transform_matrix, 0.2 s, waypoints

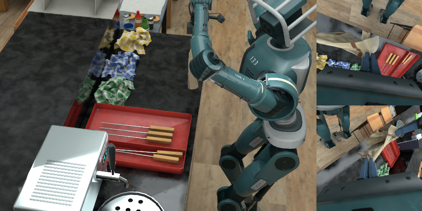R 344 -205 266, 1 69 -72, 31 68 66, 3. L 345 -5 274, 2 0 -100, -9 100 0, 5. Base. Camera 287 1540 1359, 10 -74 -67, -99 -14 1
right matrix: -0.950 0.312 0.008 0.344 0.230 0.682 0.694 -0.205 0.211 0.661 -0.720 0.266; gripper: 0.003
left matrix: -0.995 -0.093 0.019 0.345 -0.093 0.996 -0.002 -0.005 -0.019 -0.004 -1.000 0.274; gripper: 0.005
base: 0.000 0.000 0.000

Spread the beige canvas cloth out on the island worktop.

right matrix: -0.916 0.402 0.013 0.340 0.303 0.669 0.678 -0.212 0.264 0.625 -0.735 0.261
left matrix: -0.997 -0.072 0.002 0.339 -0.072 0.997 0.010 -0.006 -0.002 0.010 -1.000 0.268; gripper: 0.004
